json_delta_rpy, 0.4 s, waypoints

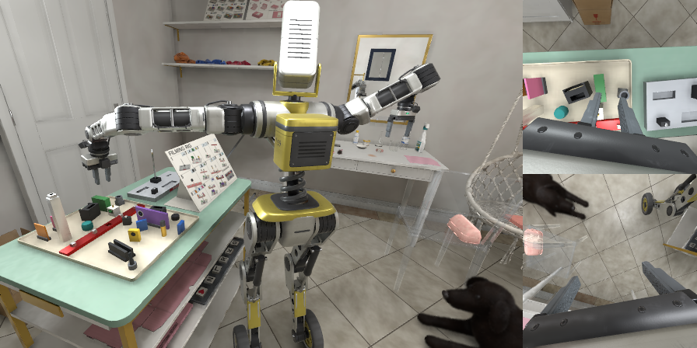R 192 -649 339, 0 0 -100, 0 100 0, 110. L 314 720 141, 15 13 -98, 65 -76 0, 31. Base. Camera -738 345 560, 89 -27 -37, -28 -96 4

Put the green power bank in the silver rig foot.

{"left": {"position": {"x": -9.4, "y": 20.4, "z": -36.8}, "rotation": {"roll": 0.2, "pitch": 0.1, "yaw": 18.4}}, "base": {"forward": -0.1, "left": 0.0, "turn_left": 0.0}}
